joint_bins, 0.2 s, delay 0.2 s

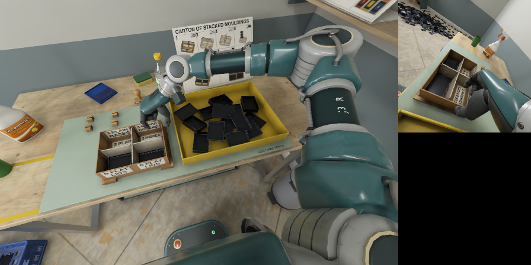R joints 98 35 -107 99 121 -44 -33, 484 37 137, -11 4 -99, 9 100 3, 33, tips 15 13 125, 15 80 126, 6 44 74, -10 40 66, -21 39 60. Torso joints 647. Base. Camera 123 -21 577, 55 -15 -83, -26 -97 0

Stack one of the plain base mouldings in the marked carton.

131 144 123 121 130 125 135 89 128 128 128 128 128 128 128 128 128 128 128 128 128 128 128 129 128 128 128
